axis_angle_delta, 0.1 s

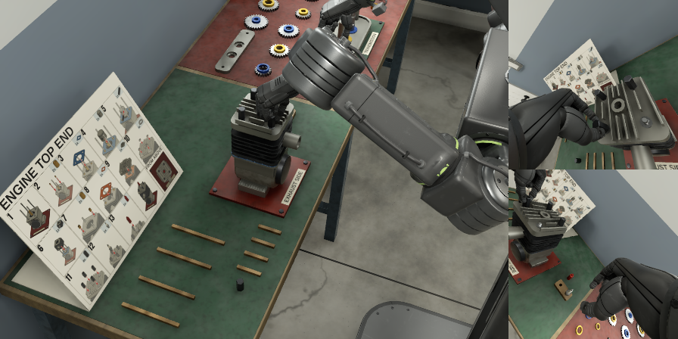R 454 -289 1072, 0 0 -100, 97 26 0, 15, tips 13 20 104, 13 58 105, 5 37 62, -8 34 55, -18 33 50. L 499 -15 1043, 1 2 -100, -90 -44 -1, 4, tips 13 -26 105, 13 -48 106, 5 -37 58, -9 -34 52, -18 -35 47. Base. Camera 150 930 1954, 26 -63 -73, -92 -38 1

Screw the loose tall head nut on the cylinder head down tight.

right position: 0.0 0.0 0.0; gripper: 1.4; thumb: -0.1 0.0 0.0; index: -0.1 0.0 0.0; middle: 0.0 0.0 0.0; little: 0.0 0.0 0.0
left position: 0.0 0.0 0.0; gripper: 0.0; thumb: -0.1 -1.4 -0.4; index: 0.2 1.3 -0.5; middle: 0.0 0.0 0.0; ring: 0.0 0.0 0.0; little: 0.0 0.0 0.0
base: 0.0 0.0 0.0
